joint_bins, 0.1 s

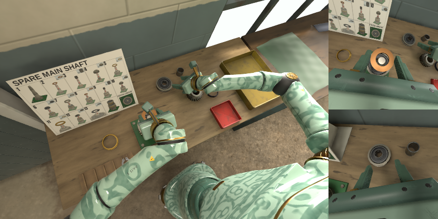R joints 80 37 -86 96 57 -69 -102, 635 -149 107, 65 13 -75, 20 -98 0, 57. L joints 91 37 -80 124 80 -105 -72, 528 98 236, 65 -12 -75, -17 -98 0, 59. Torso joints 289. Base. Camera 369 205 783, 25 -28 -93, -56 -82 10

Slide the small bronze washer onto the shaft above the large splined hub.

127 127 129 113 129 136 121 133 128 128 128 128 128 128 128 113 128 128 128 128
